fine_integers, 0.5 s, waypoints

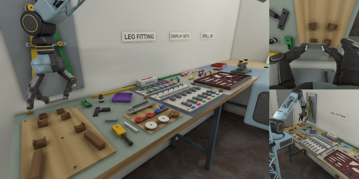R 775 413 91, -1 0 -100, 9 100 0, 56, tips 0 -39 167, 30 95 177, 0 40 174, -30 95 177. Camera 140 532 297, 71 -63 -33, -67 -74 -4
77487,41328,9104,-1387,-31293,-1,5557,0,-3853,16695,3035,9478,17656,0,4034,17421,-3034,9478,17656

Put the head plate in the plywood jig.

78035,44220,7654,-1255,-31368,-133,4123,0,-3235,16568,3034,9525,17583,0,2644,17163,-3034,9525,17583
